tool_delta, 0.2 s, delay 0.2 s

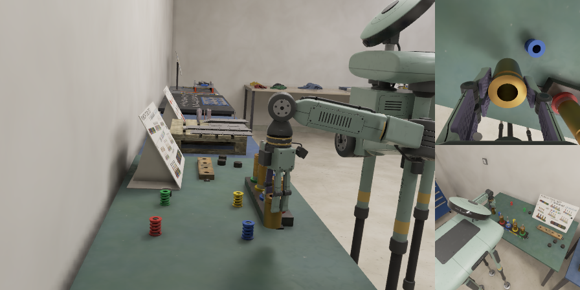R 164 361 980, 0 100 0, -39 0 92, 46. Base. Camera 485, 1 22 98, 100 -5 0

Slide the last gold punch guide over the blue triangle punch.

R462569413500500505490 B500500500
